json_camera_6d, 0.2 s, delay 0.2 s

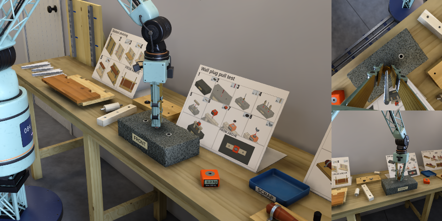R -34 31 1592, -1 92 40, 14 -39 91, 28. Base. Camera 766, 1 -92 -39
{"arm": {"position": [-0.034, 0.031, 1.592], "rotation": [-0.990, -0.063, 0.129, 0.144, -0.390, 0.909], "gripper": 0.028}, "base": [0.000, 0.000, 0.000]}

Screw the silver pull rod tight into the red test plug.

{"arm": {"position": [-0.034, 0.031, 1.593], "rotation": [-0.989, -0.056, 0.134, 0.145, -0.391, 0.909], "gripper": 0.040}, "base": [0.000, 0.000, 0.000]}
